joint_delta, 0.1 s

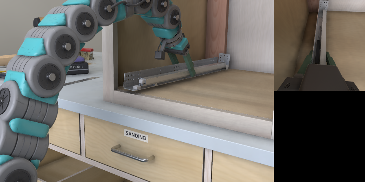R joints 4 8 -1 13 8 21 -2, 748 0 94, 62 5 -78, 0 -100 -6, 42. Torso joints 196. Camera -270 -666 301, 74 64 -22, 65 -76 0

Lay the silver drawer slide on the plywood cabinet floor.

R500500500501500499499490
